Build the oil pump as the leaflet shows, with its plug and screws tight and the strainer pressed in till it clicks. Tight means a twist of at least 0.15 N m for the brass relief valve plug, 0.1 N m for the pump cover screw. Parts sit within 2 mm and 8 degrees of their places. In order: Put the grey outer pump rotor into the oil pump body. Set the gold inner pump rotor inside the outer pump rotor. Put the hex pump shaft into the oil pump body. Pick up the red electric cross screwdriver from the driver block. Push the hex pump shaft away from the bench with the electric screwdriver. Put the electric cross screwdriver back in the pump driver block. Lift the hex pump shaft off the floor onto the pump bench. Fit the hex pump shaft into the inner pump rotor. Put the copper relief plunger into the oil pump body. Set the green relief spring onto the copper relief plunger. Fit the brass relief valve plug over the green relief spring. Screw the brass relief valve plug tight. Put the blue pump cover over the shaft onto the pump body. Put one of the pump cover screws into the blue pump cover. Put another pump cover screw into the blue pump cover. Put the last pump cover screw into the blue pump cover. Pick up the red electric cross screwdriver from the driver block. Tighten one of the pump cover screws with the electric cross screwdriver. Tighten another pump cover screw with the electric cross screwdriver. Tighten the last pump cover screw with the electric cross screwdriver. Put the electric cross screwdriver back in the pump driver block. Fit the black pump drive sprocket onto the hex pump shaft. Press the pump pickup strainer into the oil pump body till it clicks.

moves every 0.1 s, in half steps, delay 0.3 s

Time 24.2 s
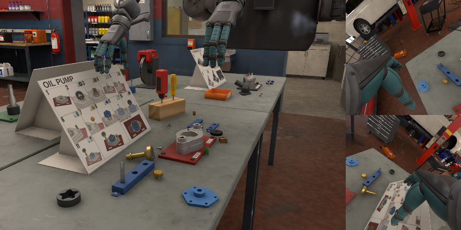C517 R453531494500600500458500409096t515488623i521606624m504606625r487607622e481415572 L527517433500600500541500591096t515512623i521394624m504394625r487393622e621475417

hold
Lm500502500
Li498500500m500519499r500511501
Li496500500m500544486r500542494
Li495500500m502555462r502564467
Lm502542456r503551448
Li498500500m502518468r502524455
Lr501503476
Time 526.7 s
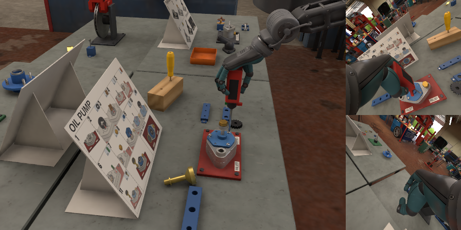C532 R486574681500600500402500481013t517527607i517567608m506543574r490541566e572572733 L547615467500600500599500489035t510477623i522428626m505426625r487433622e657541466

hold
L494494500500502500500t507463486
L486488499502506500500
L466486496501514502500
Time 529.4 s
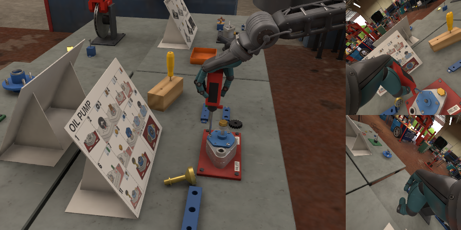C532 R486574681500600500402500481013t517527607i517567608m506543574r490541566e572572733 L531615460498600501597502476035t516478624i521427626m504427625r487434621e642546458

hold
Lr500498500
hold
L503510503
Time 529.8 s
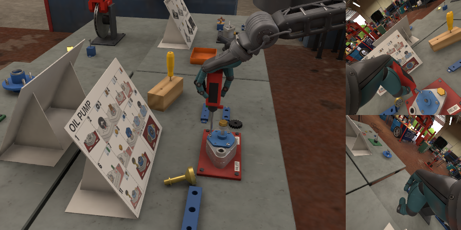C532 R486574681500600500402500481013t517527607i517567608m506543574r490541566e572572733 L531615460499600500597501476035t516478624i521427626m504427625r487435621e642546458

L504510501t503463486r501502500
hold
L504510501500502500500
Lr500499500
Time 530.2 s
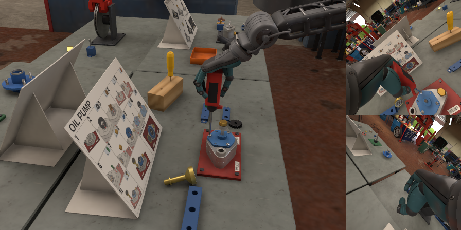C532 R486574681500600500402500481013t517527607i517567608m506543574r490541566e572572733 L531615461499600500597501476035t516478624i521427626m504427625r487434621e642546458

L501510502
hold
L501510502r500501500
hold
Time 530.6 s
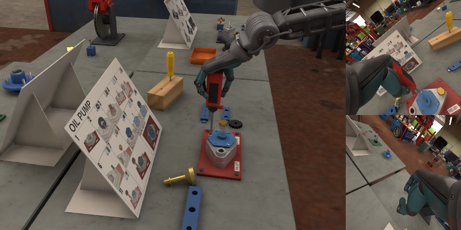C532 R486574681500600500402500481013t517527607i517567608m506543574r490541566e572572733 L531615460499600500597501475035t516478624i521427626m505427625r487434621e642546458

hold
L504512501
L502510500t503463486r500499500
hold
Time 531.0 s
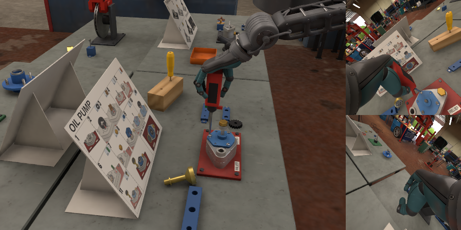C532 R486574681500600500402500481013t517527607i517567608m506543574r490541566e572572733 L531615461498600500597502475035t515478624i521427626m505427625r487434621e642546458

L501510502500502500500
Lr501502500
hold
hold
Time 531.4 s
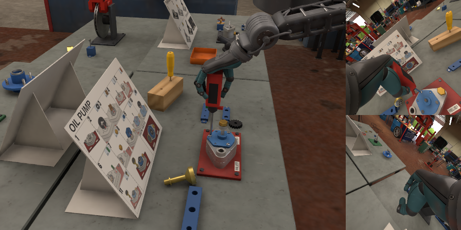C532 R486574681500600500402500481013t517527607i517567608m506543574r490541566e572572733 L531615460499600500597501475035t515478624i521427626m505427625r487433621e642546458

L504512501i499524492r500498500
hold
hold
L501510502r501503499
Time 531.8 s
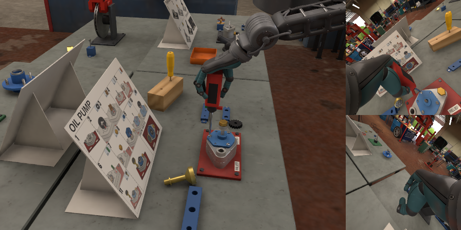C532 R486574681500600500402500481013t517527607i517567608m506543574r490541566e572572733 L531615461498600500597502474035t515478624i521427626m505427625r487434622e642546458

hold
L501510502502502500500
hold
hold
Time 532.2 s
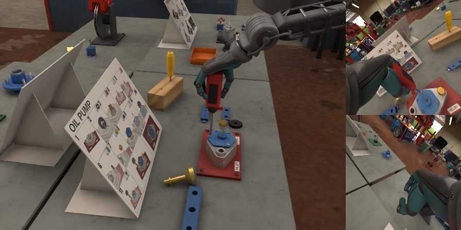C532 R486574681500600500402500481013t517527607i517567608m506543574r490541566e572572733 L531615460499600500597501475035t514478624i521427625m505427625r487433621e642546458

hold
L501510502
L501510502
L501510502500502500500
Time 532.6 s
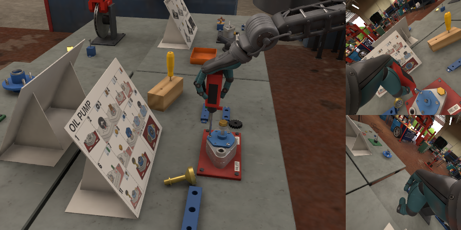C532 R486574681500600500402500481013t517527607i517567608m506543574r490541566e572572733 L531616460498600501596502474035t515478624i521427625m505427625r487434621e642546458

hold
hold
hold
L504510501
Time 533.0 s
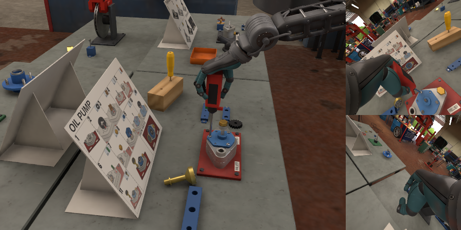C532 R486574681500600500402500481013t517527607i517567608m506543574r490541566e572572733 L531616460499600500596501473035t515478624i521427625m505427625r487434621e641546458

L502510500r500501500
hold
hold
L504512501
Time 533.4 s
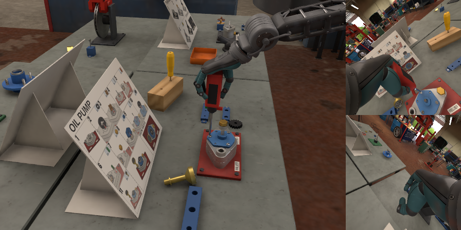C532 R486574681500600500402500481013t517527607i517567608m506543574r490541566e572572733 L531616461498600501596502473035t515478624i521427625m505427625r487434621e641546458

hold
L504510501500502498500t503463486r501500500
hold
hold
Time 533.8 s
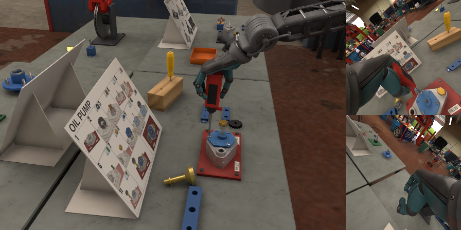C532 R486574681500600500402500481013t517527607i517567608m506543574r490541566e572572733 L531616461498600501596502473035t515478624i521427625m504427625r487434621e641546458

L504512501
hold
hold
hold
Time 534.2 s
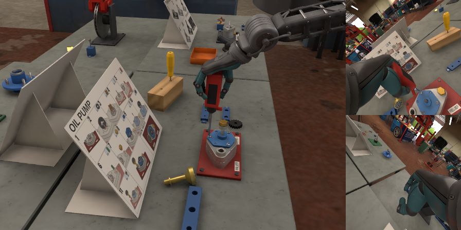C532 R486574681500600500402500481013t517527607i517567608m506543574r490541566e572572733 L531616461498600501596502472035t515478624i521427625m504427625r487434621e641546458

hold
L504510501
hold
hold
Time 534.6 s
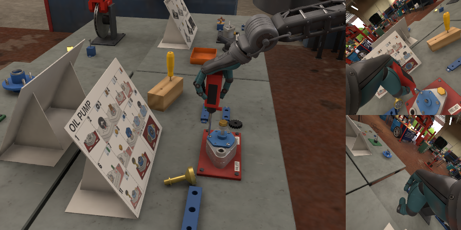C532 R486574681500600500402500481013t517527607i517567608m506543574r490541566e572572733 L531616460498600501596502472035t515478624i521427625m504427625r487434621e641546458

hold
hold
L504512501500502498500
hold
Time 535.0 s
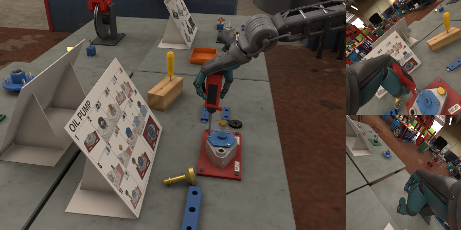C532 R486574681500600500402500481013t517527607i517567608m506543574r490541566e572572733 L531616460498600501596502472035t515478624i521427625m504427625r487434621e641546458

hold
L503510503
hold
L503512503
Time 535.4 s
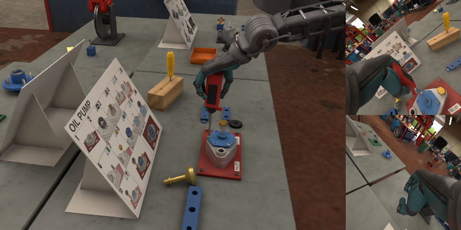C532 R486574681500600500402500481013t517527607i517567608m506543574r490541566e572572733 L531616460498600501596502472035t515478624i521427625m504427625r487434621e641546458

hold
hold
hold
L506510501
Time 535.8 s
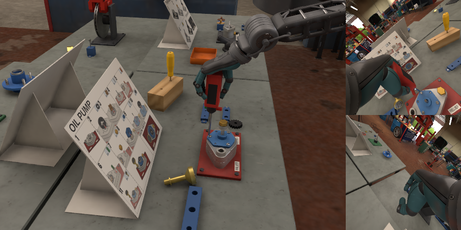C532 R486574681500600500402500481013t517527607i517567608m506543574r490541566e572572733 L531616460498600501596502471035t515478624i521427625m504427625r487434621e641546458

L506510501500502498500t502463486r500501500
hold
L504512501
hold
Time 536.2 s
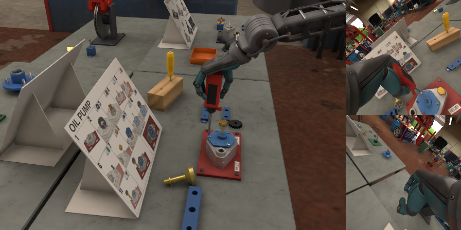C532 R486574681500600500402500481013t517527607i517567608m506543574r490541566e572572733 L531616460498600501596502471035t515478624i521427625m504427625r487434621e641546458

hold
hold
hold
L503510503
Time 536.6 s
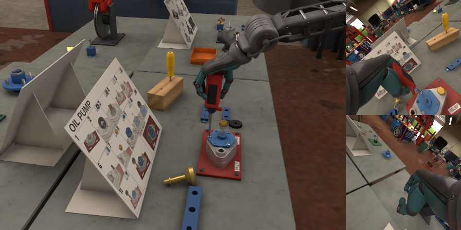C532 R486574681500600500402500481013t517527607i517567608m506543574r490541566e572572733 L531616460498600501596502471035t514478624i521427625m504427625r487434621e641546458

L503510503499502498500
hold
L504512501
hold
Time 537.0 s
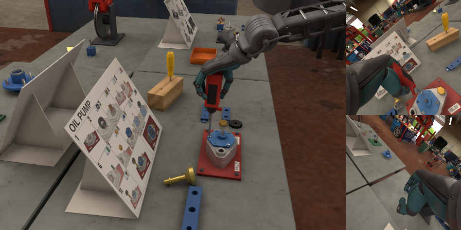C532 R486574681500600500402500481013t517527607i517567608m506543574r490541566e572572733 L531616460498600501596502471035t514478624i521427625m504427625r487434621e641546458

hold
hold
Lr501500500
L501504502500498500500
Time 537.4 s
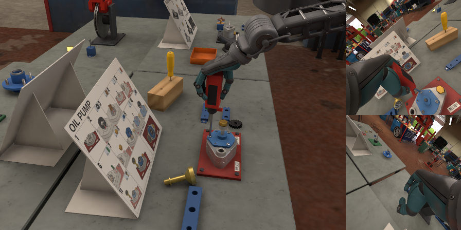C532 R486574681500600500402500481013t517527607i517567608m506543574r490541566e572572733 L531617461499600500595501470035t514478624i521427625m504427625r487433622e641546458

L501498502502492500500
L501494502502488500500
L500490500500486500500
L500486500
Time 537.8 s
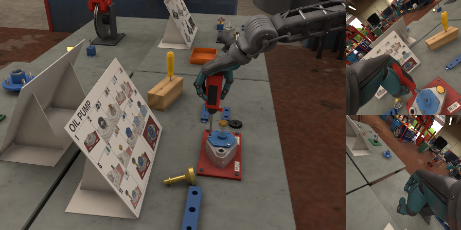C532 R486574681500600500402500481013t517527607i517567608m506543574r490541566e572572733 L531617460499600500596501471035t514478624i521427625m504427625r487433622e641546458

L498482500
L500484498
L500486500
L500486500
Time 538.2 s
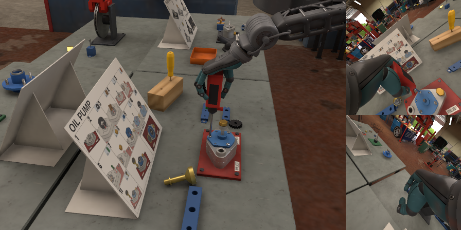C532 R487574681500600500402500481013t517527607i517567608m506543574r490541566e572572733 L531616461499600500598501479036t514478624i521427625m504427625r487433622e642546458

L498488500
L499492498
hold
hold
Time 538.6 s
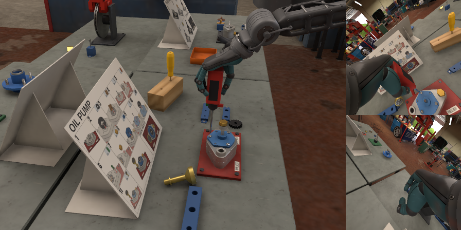C532 R487574681500600500402500481013t517527607i517567608m506543574r490541566e572572733 L531613461499600500598501478036t514478624i521427625m504427625r487433622e643545459

hold
L501504502
L501512504
L501514502
L500512500
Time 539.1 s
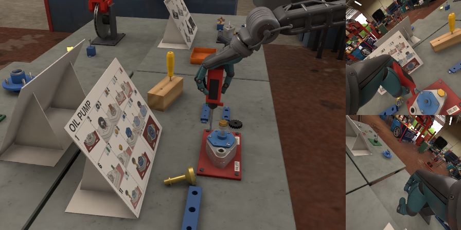C532 R487574681500600500402500481013t517527607i517567608m506543574r490541566e572572733 L531612461499600500598501478036t514478624i521427625m504427625r487433622e643545459

L500510498
L500508500
L498504500
L498500500
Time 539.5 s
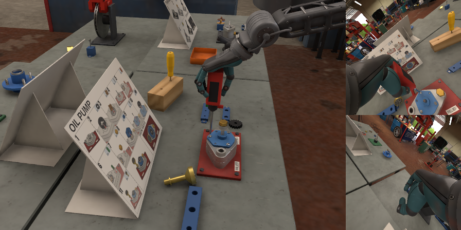C532 R487574681500600500402500481013t517527607i517567608m506543574r490541566e572572733 L532614461499600500598501478036t514478624i521427625m504427625r487433622e642545459

hold
hold
L500502500t504463486r500502500
L500506500
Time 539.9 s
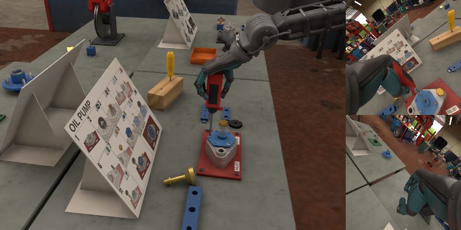C532 R487574681500600500402500481013t517527607i517567608m506543574r490541566e572572733 L531616461499600500598501478036t514478624i521427625m504427625r487433622e642545458

hold
Lr500498500
L502504500
hold
Lr501503499
hold
L502506500
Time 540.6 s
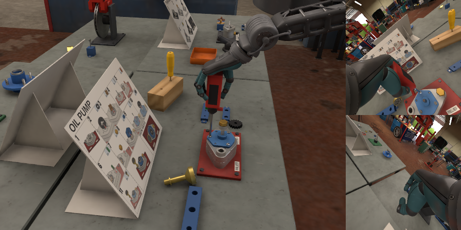C532 R486574681500600500402500481013t517527607i517567608m506543574r490541566e572572733 L531617461499600500598501478035t514478624i521427625m504427625r487433622e642545458

L501508502r500501500
L501510502
L501510502r500499501
L500498502500500500500t500462486r500497501
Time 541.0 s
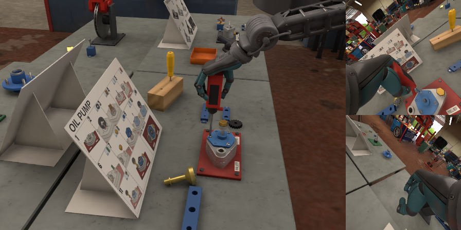C532 R486574681500600500402500481013t517527607i517567608m506543574r490541566e572572733 L531617461499600500598501479035t516478624i521427625m504427625r487434621e642545458

hold
Lt496463485r500499500
Lt493463485r501503499
L499500504
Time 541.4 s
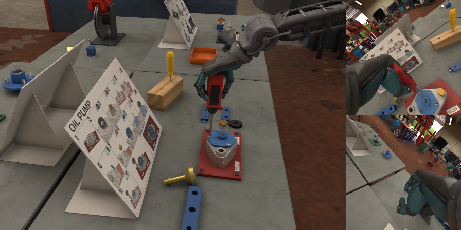C532 R486574681500600500402500481013t517527607i517567608m506543574r490541566e572572733 L531617461499600500598501479035t519478624i520427625m504429625r487434622e642545458

Lt491463485
L500500502500500500500
L500498502500492500500
L500498500500484502500t494463485m501511496
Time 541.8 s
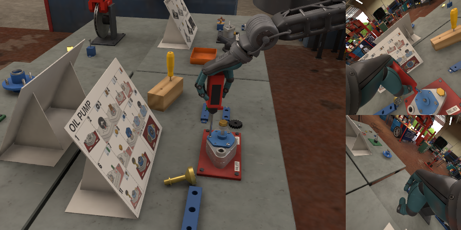C532 R487574681500600500402500481013t517527607i517567608m506543574r490541566e572572733 L531616461499600500598501480035t521478624i519426625m504429625r488434621e642545458

L500496500500478502500r500504499
L498496500500478500500
L498494500500482500500m501513496r500507498
L499490498500488500500
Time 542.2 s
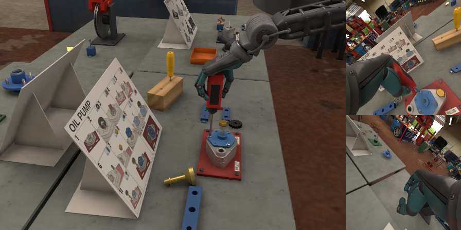C532 R487574681500600500402500481013t517527607i517567608m506543574r490541566e572572733 L531616461499600500599501486035t516478624i520427625m504428625r488432622e643545459

L500488498
L499484498t501464486i500523493r501502499
L499480498r501500500
L499498498
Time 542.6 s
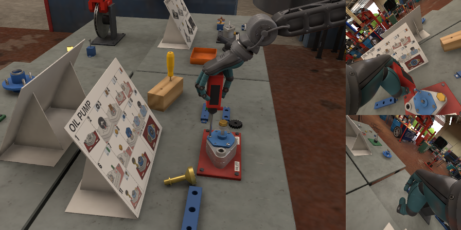C532 R487574681500600500402500481013t517527607i517567608m506543574r490541566e572572733 L531616461499600500600501499036t512478624i521427625m505426625r487434621e643544459

Lt507463486m499513496r501502499
hold
hold
hold
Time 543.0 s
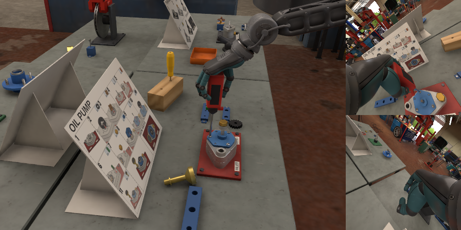C532 R487574681500600500402500481013t517527607i517567608m506543574r490541566e572572733 L532616461499600500600501500036t512478624i522427625m506426625r487433621e643544459

Li498523493r500503499
L500498500
L500494498
L500490498t504463485r501501500
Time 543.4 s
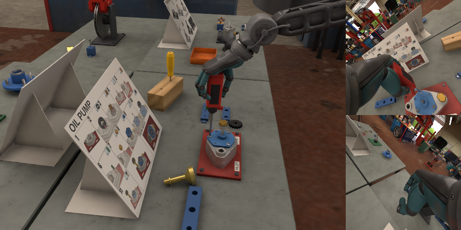C532 R487574681500600500402500481013t517527607i517567608m506543574r490541566e572572733 L531616461499600500600501500036t514478624i522427625m505426625r488434621e643544459

L501490496
L500490498
L500490498500498500500
L500490500t503463486
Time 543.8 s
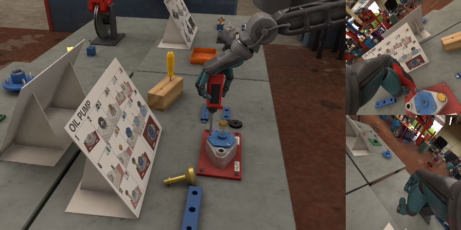C532 R487574681500600500402500481013t517527607i517567608m506543574r490541566e572572733 L531615461499600500600501500036t514478624i521427625m505426625r487435621e643544459

hold
hold
hold
L494486507500502500500
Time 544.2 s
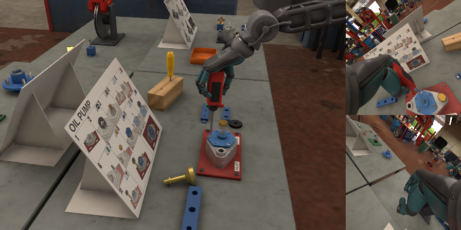C532 R487574681500600500402500481013t517527607i517567608m506543574r490541566e572572733 L532614461499600500600501500036t513477624i521427625m505426625r487434621e644544459

L489476520500504500500
L476478548500510500500t502463486
L464490571500514500500
L455498590500516500500
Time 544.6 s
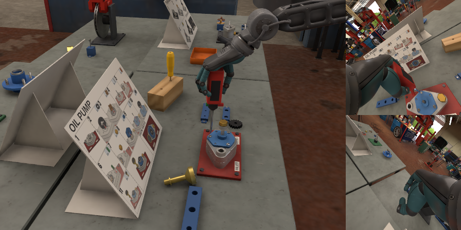C532 R487574681500600500402500481013t517527607i517567608m506543574r490541566e572572733 L531612461499600500600501500036t513477624i521427625m505426625r487434621e644544459

L451498595500518502500
L453498597500518500500
L451496597502518500500
L451496597502518500500
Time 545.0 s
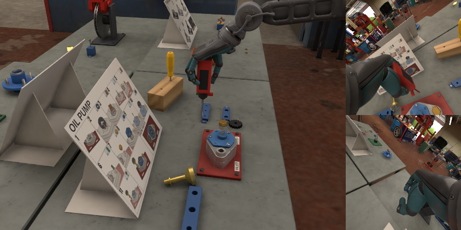C532 R487574681500600500402500481013t517527607i517567608m506543574r490541566e572572733 L524611476499600500600501490036t511477624i521427625m505426625r487434621e638546457

L451496597500518500500
L451498597500518500500
L451498597500518502500
L451496597500518502500e409520508
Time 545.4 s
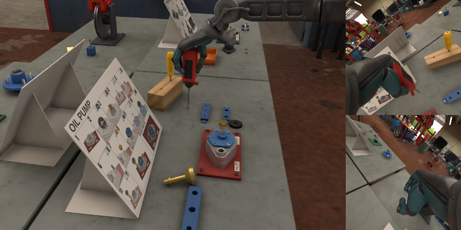C532 R487574681500600500402500481013t517527607i517567608m506543574r490541566e572572733 L514610496499600501597501478036t511477624i521427625m505426625r487434621e624551454

L453496597500518500500e405520515
L451496595500518500500e406518520
L453498596502518500500
L455498590501518502500
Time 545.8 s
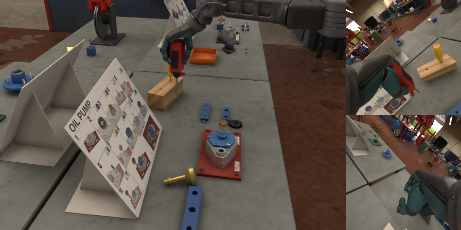C532 R487574681500600500402500481013t517527607i517567608m506543574r490541566e572572733 L505610515499600500594501466036t511477624i521427625m505426625r487434621e606557455

L462498579500516500500
L471502559500510500500
L480504538500506500500
L490508516
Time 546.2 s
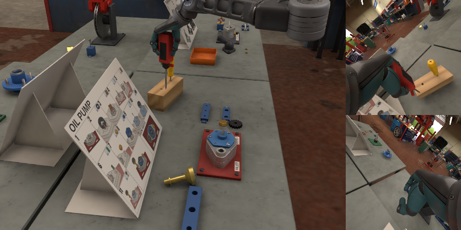C532 R487574681500600500402500481013t517527607i517567608m506543574r490541566e572572733 L496610534499600501589502454036t511477624i521427625m505426625r487433621e587561460

L497510505
hold
L500502500
L500500500
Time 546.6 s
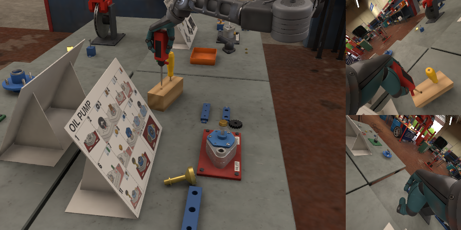C532 R487574681500600500402500481013t517527607i517567608m506543574r490541566e572572733 L492612541499600501587501451036t511477624i521427625m505426625r487433621e579563464

hold
hold
hold
hold
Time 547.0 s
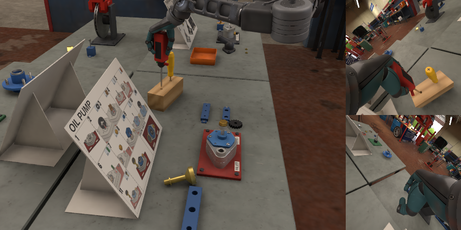C532 R487574681500600500402500481013t517527607i517567608m506543574r490541566e572572733 L492613541499600501587501451036t511477624i521427625m505426625r487433621e579564464

L500500502502500500500
L500506502
L500510502
L498510501
L498508500
L500508500
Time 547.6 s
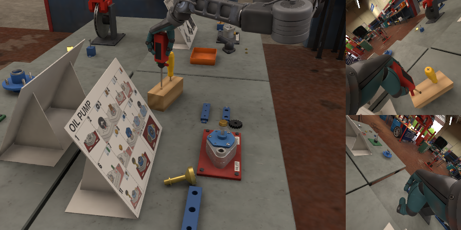C532 R487574681500600500402500481013t517527607i517567608m506543574r490541566e572572733 L492614541499600502587502451036t511477624i521427625m505426625r487433621e579564464

L500506500
hold
hold
hold
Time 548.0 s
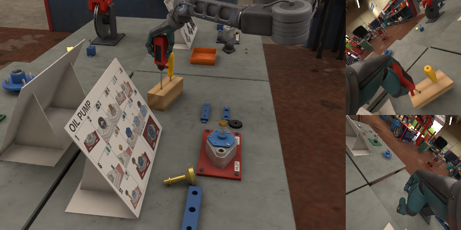C532 R487574681500600500402500481013t517527607i517567608m506543574r490541566e572572733 L492616541499600502587502451036t511477624i521427625m505426625r487433621e579565464

L500506500
L500516500
L500530500
L500538500
L500542500
